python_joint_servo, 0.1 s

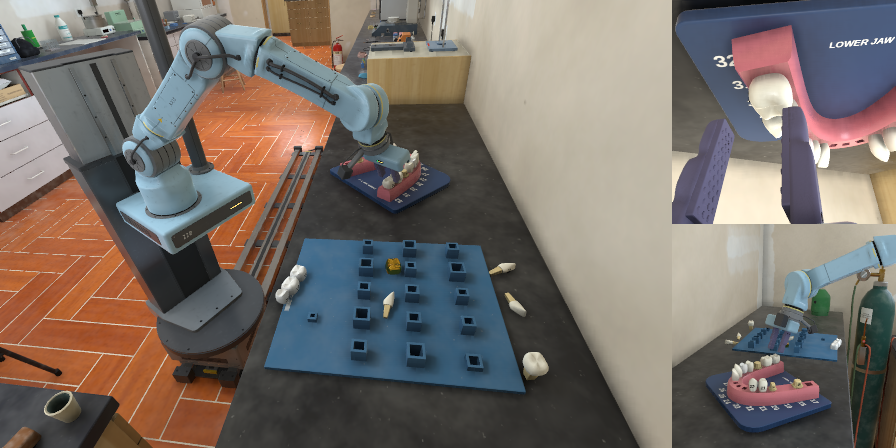R joints -13 44 9 73 0 64 -91, 650 265 88, 4 39 -92, -99 11 1, 32. Torso joints 451. Camera 1017 -368 491, -51 61 -61, 79 61 -6
arm.servo_j([-0.225, 0.764, 0.162, 1.279, 0.005, 1.121, -1.588])
arm.gripper.move(0.032)
torso.move(0.451)

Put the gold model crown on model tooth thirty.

arm.servo_j([-0.221, 0.763, 0.098, 1.243, -0.042, 1.138, -1.530])
arm.gripper.move(0.039)
